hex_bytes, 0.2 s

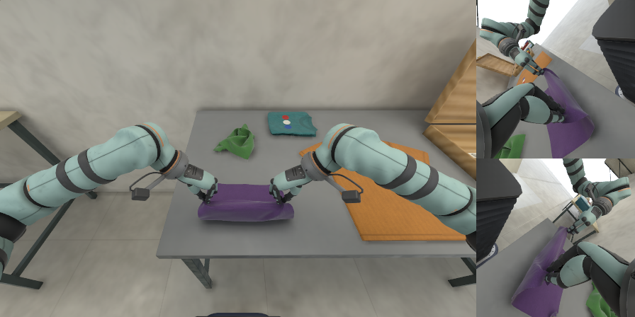R 109 399 235, 0 100 0, -100 0 5, 0, tips 12 32 105, 17 43 106, 4 40 105. L -82 400 238, 0 100 0, -100 0 -2, 0, tips 11 -35 105, 18 -43 106, 4 -38 106. Base. Head 0 35. Camera 506, 0 73 69, 100 0 0

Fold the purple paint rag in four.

7717FB823800800800FFF80080080080080080080080080077B7FB815800800800FFF800800800800800800800800800800800800800800
